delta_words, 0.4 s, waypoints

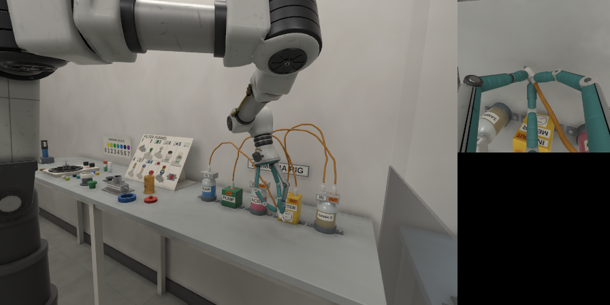R 162 263 635, 22 95 -22, -48 31 82, 9, tips 0 -17 200, 8 2 196, -7 1 195. Base. Camera 358, 0 14 99, 100 -3 0

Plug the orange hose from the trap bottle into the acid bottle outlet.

R left 3 up 80 away 61 tipaway 21 cw 7 tipleft 7 open 2t500504499i481495492m518497492
